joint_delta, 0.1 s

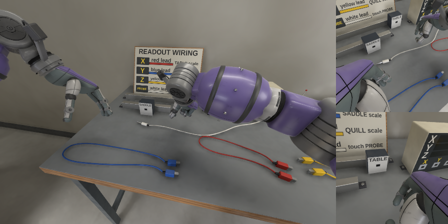R joints 122 13 -83 90 -126 92 -60, 606 52 77, 11 37 -92, 78 -61 -15, 16, tips 17 25 107, 17 69 108, 7 44 74, -10 40 66. L joints 131 76 -76 101 116 -90 28, 439 286 174, -49 -36 -79, -87 25 42, 96, tips 15 12 123, 21 -106 124, 4 -106 125, -13 -107 122. Torso joints 301. Base. Camera 205 16 379, 80 15 -58, 19 -98 0

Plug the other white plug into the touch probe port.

R498441476471471453458501t501500500i500500500m500500499r500500500 B500500500
